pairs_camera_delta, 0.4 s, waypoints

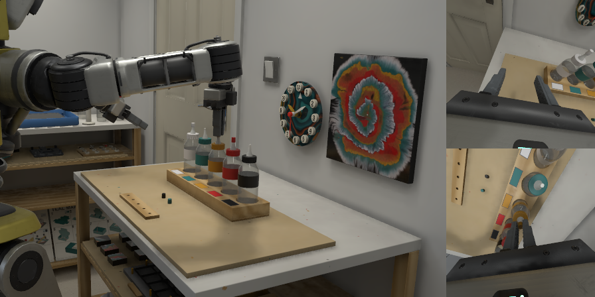R -13 -47 1396, -4 97 23, 39 -20 90, 10. L -268 -80 1625, 70 49 52, 50 19 -85, 61. Base. Camera 448, 3 -98 -21

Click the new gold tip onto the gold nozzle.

R: position x=+1 y=-6 z=-3 rotation rx=-0.8 ry=+0.5 rz=+0.2 grip=-10 | L: position x=+1 y=+0 z=+1 rotation rx=+0.0 ry=+0.1 rz=+0.1 | base forward=+0 left=+0 turn_left=+0.1
